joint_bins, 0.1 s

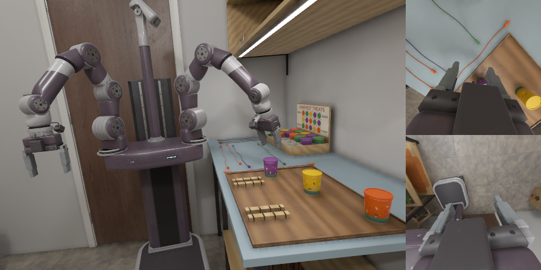R joints 35 -11 29 119 0 43 -35, 274 -340 129, 0 0 -100, 0 -100 0, 94. L joints 50 -6 40 103 -26 39 84, 233 489 114, -13 28 -95, 91 41 0, 65. Torso joints 607. Base. Camera 1031 80 347, -97 15 -20, 17 98 -8

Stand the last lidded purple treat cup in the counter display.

128 128 128 128 128 128 128 255 115 132 128 124 129 132 139 177 128 128 128 128
